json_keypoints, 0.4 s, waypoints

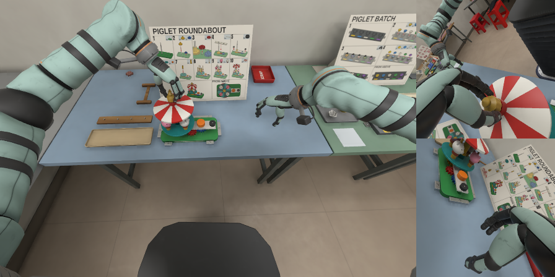R 514 -197 121, 0 0 -100, 70 71 0, 51, tips 13 8 105, 20 71 105, 5 71 106. L 544 128 190, -1 1 -100, 37 93 1, 24, tips 12 -20 105, 20 -56 105, 6 -56 105. Base. Head 1 46. Camera 171 1 518, 54 1 -84, 2 -100 0
{"right": {"points": [514.2, -196.8, 241.5, 488.9, -222.1, 121.6, 538.4, -171.8, 121.3], "thumb": [12.9, 7.9, 104.6], "index": [20.3, 70.7, 105.3], "middle": [5.4, 71.2, 105.7]}, "left": {"points": [544.7, 126.5, 310.5, 551.8, 148.0, 190.6, 535.6, 107.5, 190.3], "thumb": [12.4, -20.0, 104.5], "index": [19.6, -56.5, 105.3], "middle": [5.6, -56.0, 104.9]}, "base": [0.0, 0.0, 0.000], "head": [0.017, 0.803]}

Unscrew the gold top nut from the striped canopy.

{"right": {"points": [514.3, -197.1, 241.5, 489.0, -222.2, 121.6, 538.4, -172.0, 121.4], "thumb": [12.3, 7.6, 104.6], "index": [20.3, 70.3, 105.3], "middle": [5.3, 71.4, 105.7]}, "left": {"points": [545.4, 126.6, 310.3, 542.5, 140.4, 190.4, 545.7, 114.7, 190.2], "thumb": [13.3, -30.9, 102.1], "index": [19.5, -52.6, 104.3], "middle": [5.3, -52.1, 103.2]}, "base": [0.0, -0.1, 0.000]}
